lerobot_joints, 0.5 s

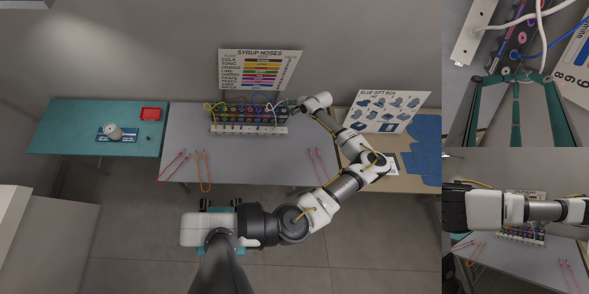R joints 80 64 -96 88 84 -43 26, 711 -424 176, 49 21 -85, 87 -7 49, 8, tips 0 -10 198, 8 0 198, -11 8 200. Torso joints 520. Base. Head 0 68. Camera 32 -12 1169, 37 1 -93, 0 -100 -1
{"j1.pos": 79.6, "j2.pos": 63.9, "j3.pos": -95.7, "j4.pos": 87.9, "j5.pos": 84.4, "j6.pos": -42.7, "j7.pos": 26.2, "grip.pos": 5, "thumb_x.pos": 0.0, "thumb_y.pos": -9.6, "thumb_z.pos": 198.1, "index_x.pos": 7.8, "index_y.pos": -0.1, "index_z.pos": 198.4, "middle_x.pos": -11.1, "middle_y.pos": 8.5, "middle_z.pos": 199.8, "t1.pos": 519.8, "forward.pos": 0.0, "left.pos": 0.0, "turn_left.pos": 0.0, "pan.pos": 0.1, "tilt.pos": 68.0}

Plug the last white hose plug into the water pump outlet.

{"j1.pos": 77.6, "j2.pos": 62.5, "j3.pos": -93.8, "j4.pos": 83.5, "j5.pos": 92.0, "j6.pos": -41.4, "j7.pos": 20.3, "grip.pos": 0, "thumb_x.pos": 0.0, "thumb_y.pos": -2.8, "thumb_z.pos": 195.8, "index_x.pos": -4.2, "index_y.pos": -3.0, "index_z.pos": 194.3, "middle_x.pos": 2.9, "middle_y.pos": -1.7, "middle_z.pos": 193.9, "t1.pos": 519.7, "forward.pos": 0.0, "left.pos": 0.0, "turn_left.pos": 0.0, "pan.pos": 0.1, "tilt.pos": 68.0}
